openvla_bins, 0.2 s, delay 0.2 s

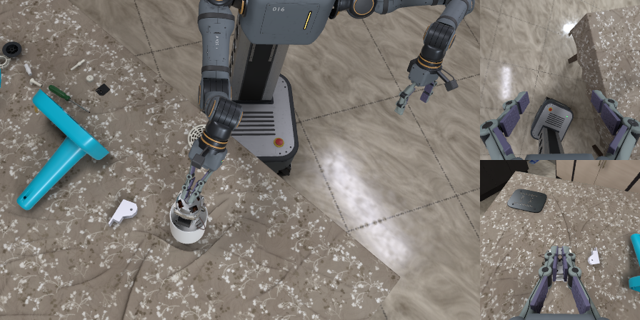R -125 84 1318, -40 83 38, -88 -47 10, 7. L 498 -154 1543, -11 74 67, -78 35 -51, 106. Camera 1549, 11 -41 -90

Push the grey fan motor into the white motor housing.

126 137 148 129 129 127 0 128 128 128 128 128 128 255
